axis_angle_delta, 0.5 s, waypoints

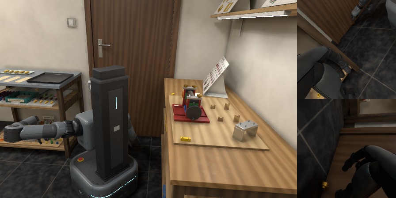R 448 -530 91, 46 -61 -64, 86 49 15, 27, tips 17 16 124, 26 75 125, 6 44 75, -13 40 66. L 447 269 345, 0 0 -100, -28 96 0, 35, tips 17 -21 123, 26 -72 124, 6 -72 124, -13 -40 67. Base. Camera -1070 685 1283, 63 -69 -37, -73 -69 4

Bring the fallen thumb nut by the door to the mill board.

right position: 0.6 -0.2 -1.9; rotation: -0.06 0.05 -1.00 1.1; gripper: 2.4; thumb: 0.0 0.3 0.0; index: 0.0 -0.1 -0.1; middle: 0.0 0.0 0.0; ring: 0.0 0.0 0.0
left position: 0.0 0.0 0.0; gripper: 3.5; thumb: 0.0 0.0 0.0; index: 0.0 0.1 0.0; middle: 0.0 0.0 0.0; ring: 0.0 0.0 0.0
base: 0.0 0.0 0.0
